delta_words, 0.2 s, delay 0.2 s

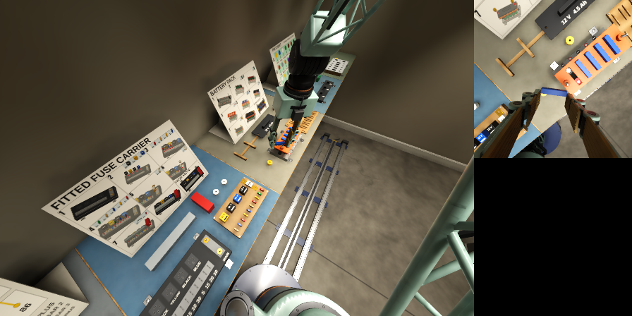R 192 519 477, -1 100 -1, 99 1 11, 57. Base. Camera 1513, 0 80 60, 100 0 0

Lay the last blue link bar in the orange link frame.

R right 28 down 7 away 34 cw 34 close 9 B500500500
